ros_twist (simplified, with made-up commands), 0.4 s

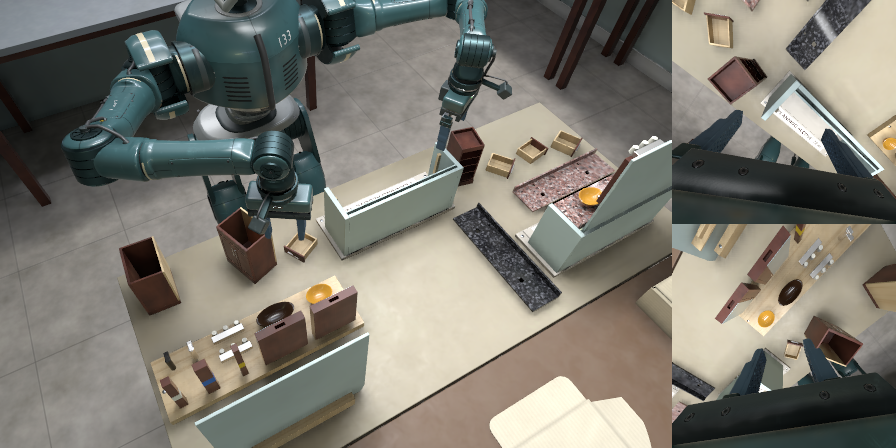R 484 -120 275, 0 0 -100, -55 -84 0, 53. L 386 352 251, 0 -2 -100, 50 -86 1, 110. Base. Camera 1005 -293 1039, -52 28 -81, 48 88 0

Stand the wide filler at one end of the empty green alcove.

right_twist: {linear: {x: 0.106, y: -0.214, z: -0.087}, angular: {x: 0.01, y: 0.01, z: -0.92}}
right_gripper: {position: 0.040}
left_twist: {linear: {x: 0.000, y: 0.000, z: 0.000}, angular: {x: 0.00, y: 0.00, z: 0.00}}
left_gripper: {position: 0.110}
cmd_vel: {linear: {x: 0.000, y: 0.000}, angular: {z: 0.000}}
